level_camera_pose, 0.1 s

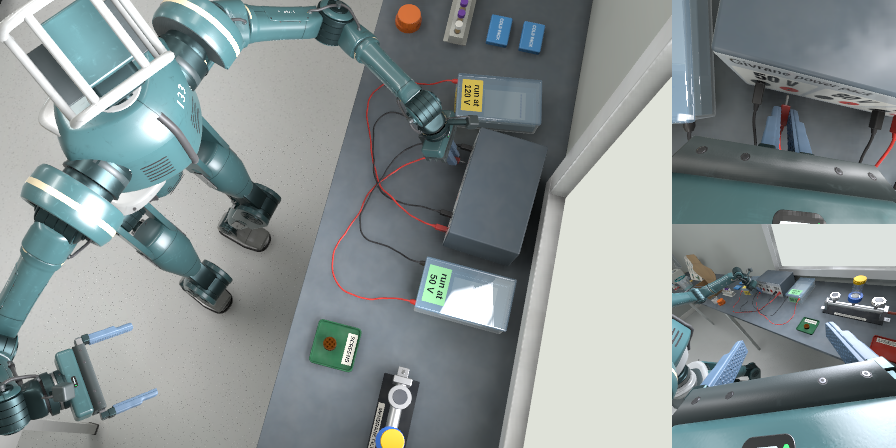R -364 1164 134, 82 41 40, 42 6 -91, 110. L 245 1485 647, 41 90 -15, -32 -1 -95, 11. Base. Camera 2374, -2 95 31, 100 2 0
R409791284582541540542506409110 L561871412541590485468499405011 B500500500

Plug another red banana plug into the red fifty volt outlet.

L563871411542590485468499405000
